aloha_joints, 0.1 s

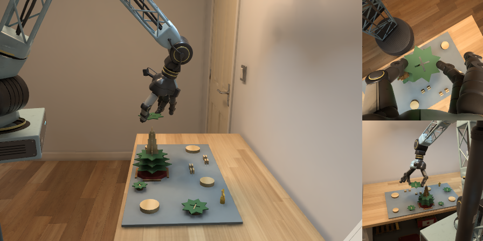R joints 30 25 26 113 9 63 -49, 566 12 228, -27 34 -90, 77 64 1, 70, tips 0 -49 176, 30 105 171, 0 44 178, -30 106 171. Torso joints 553. Camera 265 -1040 529, 36 89 -29, 93 -37 3
[0.516, 0.433, 0.460, 1.971, 0.159, 1.091, -0.855, 0.46, 0.000, -0.049, 0.176, 0.030, 0.105, 0.171, 0.000, 0.044, 0.178, -0.030, 0.106, 0.171, 0.553]

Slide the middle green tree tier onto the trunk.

[0.571, 0.433, 0.447, 1.941, 0.092, 1.176, -0.985, 0.36, 0.000, -0.045, 0.176, 0.030, 0.105, 0.171, 0.000, 0.038, 0.177, -0.030, 0.106, 0.171, 0.553]
